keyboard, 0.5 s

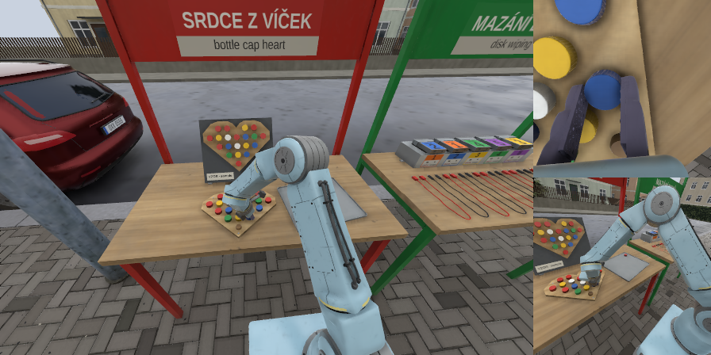R -67 624 513, 23 94 26, 77 -1 -63, 30. Base. Camera 658, 0 62 79, 100 0 0

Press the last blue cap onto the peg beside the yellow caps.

> f13 s1 x30
